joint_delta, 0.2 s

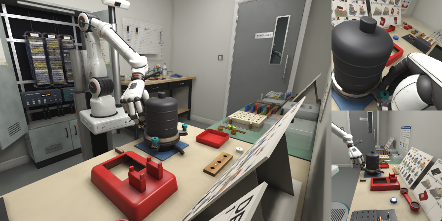R joints -20 -13 141 -65 50 106, 488 36 90, 21 14 -97, 53 -85 -1, 17, tips 23 47 176, 34 85 178, 8 86 177, -14 58 85, -31 58 77. Torso joints 465. Base. Camera 1123 -361 361, -74 61 -29, 63 77 1

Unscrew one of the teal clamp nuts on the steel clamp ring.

R504491508499484494501t499499500i500501500m500502500r500500502l501499502 B500500500
